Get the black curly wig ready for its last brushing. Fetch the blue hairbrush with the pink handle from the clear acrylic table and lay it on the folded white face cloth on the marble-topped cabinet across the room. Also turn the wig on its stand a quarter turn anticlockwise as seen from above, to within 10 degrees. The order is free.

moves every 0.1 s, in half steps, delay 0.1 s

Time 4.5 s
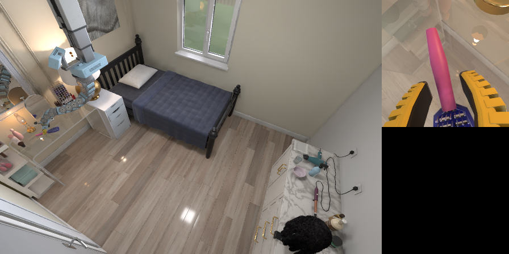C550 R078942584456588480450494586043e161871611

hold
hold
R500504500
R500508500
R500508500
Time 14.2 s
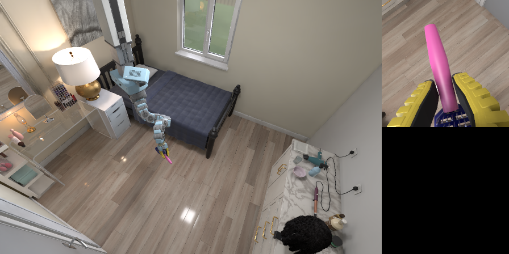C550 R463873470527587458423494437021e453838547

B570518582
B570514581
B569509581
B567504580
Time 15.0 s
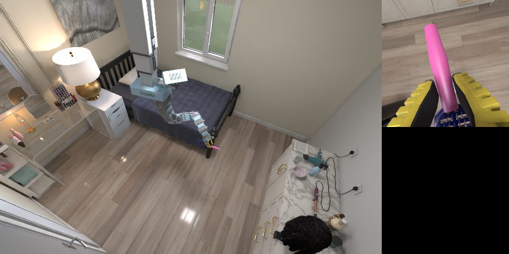C550 R569873504544587477463494407021e524838568

B550487572
B546486569
B541485567
B536484565
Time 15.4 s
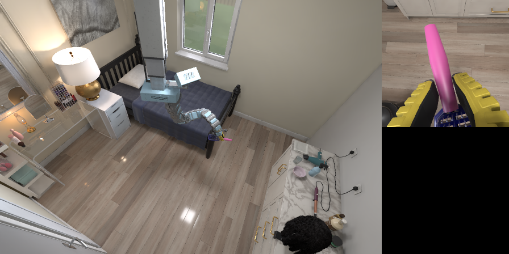C550 R604873531549587488487494401021e547838585

B533484562
B529484559
B525484556
B521485552
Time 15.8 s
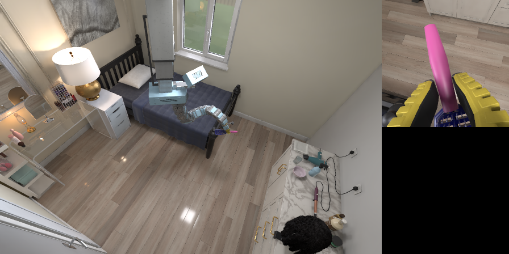C550 R619873552550587497503494400021e553838594

B518486549
B515487546
B513489542
B511490538
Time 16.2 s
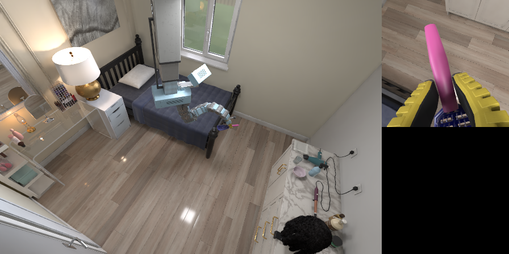C550 R626873572550587504518494402021e555838604

B508491534
B507492530
B506494527
B505495523
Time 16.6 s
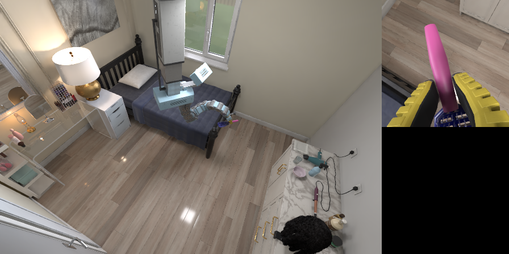C550 R628873587549587510529494405021e554838612

B503496518
B502497514
B502498509
B501499505
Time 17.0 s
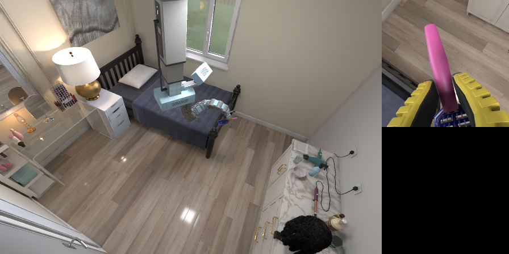C550 R628873593548587512533494406021e553838615

hold
hold
hold
hold
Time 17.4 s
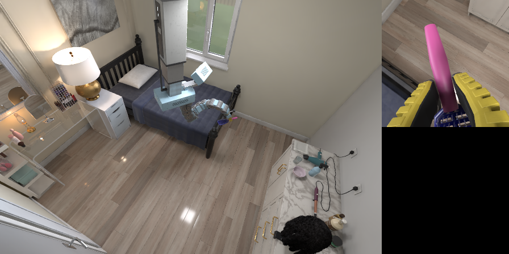C550 R628873594548587512534494406021e552838615

B501498501
B503495502
B507491504
B510487506
B512483507
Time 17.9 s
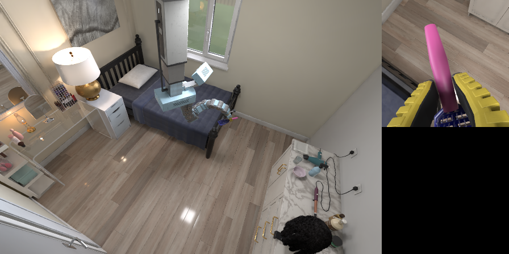C550 R629873594548587513534494406021e554838615

B515479509
B518475510
B520471512
B522467513
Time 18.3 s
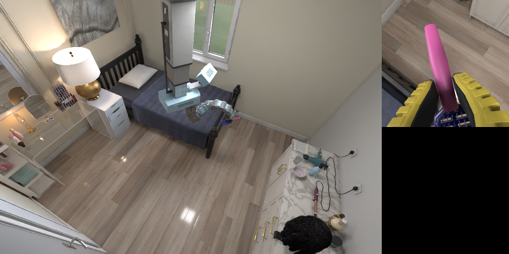C550 R638873593548587514537494407021e562838612

B524464515
B526460516
B527456517
B528453519
